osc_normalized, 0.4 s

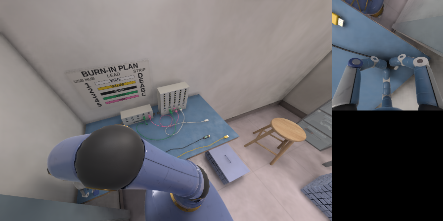R 247 393 786, -1 2 -100, -1 100 2, 11, tips 0 -10 130, 14 5 133, -14 5 133. Base. Camera 14 122 1419, 64 -25 -73, -37 -93 0

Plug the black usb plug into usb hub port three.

[-0.001, 0.002, 0.115, 0.000, 0.000, 0.000, 1.00, 0.000, 0.000, 0.000, 0.000, 0.000, 0.000, 0.000, 0.000, 0.000, 0.000, 0.000, 0.000]
